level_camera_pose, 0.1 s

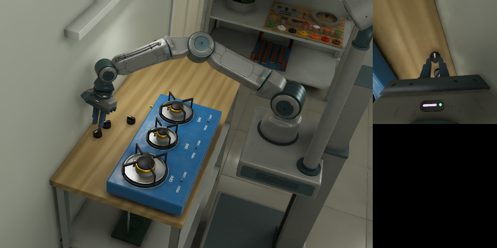R -205 1182 1301, -12 98 -17, -84 -1 55, 18. Base. Camera 1246, 7 66 75, 99 -11 0
R449795575488598483416499555018 B500500500

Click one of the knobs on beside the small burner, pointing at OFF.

R449796575488598482416500554024
